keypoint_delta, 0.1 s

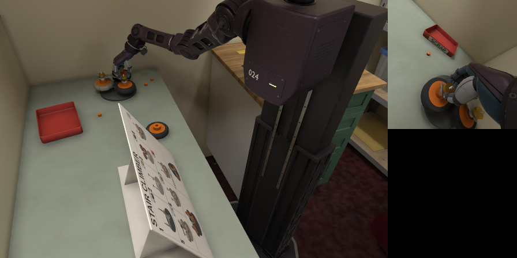R -293 641 1099, 1 100 0, -94 1 -33, 19, tips 13 24 104, 20 56 105, 5 54 104, -8 34 50, -17 33 45. Base. Camera 746, 2 65 76, 100 -2 0

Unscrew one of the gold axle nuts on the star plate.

R499500500507500496494500505t501497500i500503500m500504500r500500501l500500501 B500500500
